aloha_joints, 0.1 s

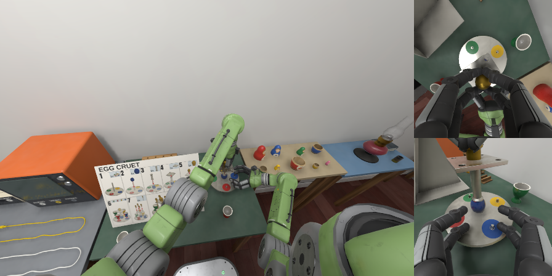R joints 37 -9 31 72 109 -121 42, 496 -227 843, 47 79 -39, 86 -51 0, 54, tips 18 -35 146, 18 35 146, -18 35 147, -18 -35 147. L joints -41 38 38 36 58 -145 -121, 513 -176 952, 0 0 -100, 77 -63 0, 0, tips 19 5 146, 18 -8 147, -18 -6 145, -18 7 146. Torso joints 678. Base. Camera 111 -13 1529, 72 -11 -69, -16 -99 0
[-0.711, 0.661, 0.662, 0.623, 1.008, -2.531, -2.107, 0.00, 0.019, 0.005, 0.146, 0.018, -0.008, 0.147, -0.018, -0.006, 0.145, -0.018, 0.007, 0.146, 0.652, -0.165, 0.549, 1.256, 1.897, -2.108, 0.740, 0.43, 0.018, -0.035, 0.146, 0.018, 0.035, 0.146, -0.018, 0.035, 0.147, -0.018, -0.035, 0.147, 0.678, 0.000, 0.000, 0.000]

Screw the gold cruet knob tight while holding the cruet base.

[-0.710, 0.678, 0.638, 0.632, 1.013, -2.538, -2.190, 0.00, 0.018, -0.006, 0.140, 0.018, 0.012, 0.137, -0.018, 0.010, 0.138, -0.018, -0.010, 0.137, 0.650, -0.160, 0.532, 1.245, 1.871, -2.102, 0.711, 0.43, 0.018, -0.035, 0.146, 0.018, 0.035, 0.146, -0.018, 0.038, 0.147, -0.018, -0.036, 0.147, 0.677, 0.000, 0.000, 0.000]
